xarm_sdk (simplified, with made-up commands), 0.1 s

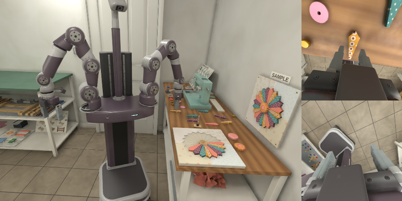R 92 -393 128, 1 0 -100, -56 -83 0, 94. L -27 451 50, 0 0 -100, 94 -34 0, 40. Base. Camera 1017 -108 576, -88 29 -38, 30 95 3
right.set_servo_cartesian([92.0, -392.8, 127.8, 180.0, -0.4, -33.9])
right.set_gripper_position(850)
left.set_servo_cartesian([-27.5, 450.7, 50.0, 180.0, 0.0, 70.4])
left.set_gripper_position(364)
base.move(0.0, 0.0, 0.0)

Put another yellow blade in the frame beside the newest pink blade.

right.set_servo_cartesian([91.8, -392.8, 127.8, 180.0, -0.4, -33.9])
left.set_servo_cartesian([-27.7, 447.6, 29.6, 179.9, 0.0, 70.9])
base.move(-0.2, 0.1, 0.0)
